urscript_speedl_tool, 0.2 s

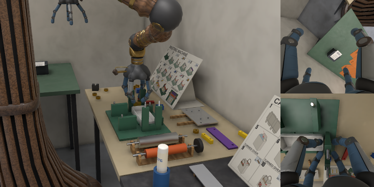R -5 522 1326, 1 100 1, 44 -1 90, 48, tips 0 -34 178, 34 0 179, 1 34 178, -34 0 178. L -468 222 1950, 0 100 0, 31 0 -95, 195, tips 0 110 179, 110 0 179, 0 -110 179, -110 0 179. Base. Camera 605, 1 35 94, 100 -2 0

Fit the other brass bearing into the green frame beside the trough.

speedl(in_tool([-0.001, 0.003, -0.187, 0.00, 0.00, 0.00]), a=5) # right
rq_move(191) # right
set_thumb([0.000, 0.000, 0.000]) # right
set_index([0.000, 0.000, 0.000]) # right
set_middle([0.000, 0.000, 0.000]) # right
set_ring([0.000, 0.000, 0.000]) # right
speedl(in_tool([0.000, 0.000, 0.000, 0.00, 0.00, 0.00]), a=5) # left
rq_move(0) # left
set_thumb([0.000, 0.000, 0.000]) # left
set_index([0.000, 0.000, 0.000]) # left
set_middle([0.000, 0.000, 0.000]) # left
set_ring([0.000, 0.000, 0.000]) # left
set_base([0.000, 0.000, 0.00])
